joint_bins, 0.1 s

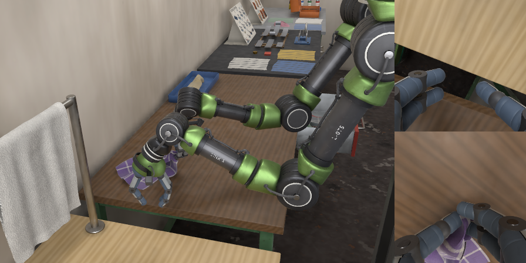R joints -26 27 80 -40 -91 -112, 633 -33 917, 6 0 -100, -67 74 -4, 0, tips 0 -6 145, 12 5 147, -12 7 147. L joints 2 15 101 -11 -78 -165, 609 255 929, 0 0 -100, 95 32 0, 34, tips 0 26 146, 12 -25 147, -12 -25 147. Torso joints 644. Base. Camera 204 1056 1585, 28 -85 -45, -95 -30 -3

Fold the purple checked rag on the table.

130 125 133 133 133 116 0 128 128 128 128 128 128 128 128 128 124 130 124 128 129 128 69 128 128 128 128 128 128 128 128 128 128 128 128 128
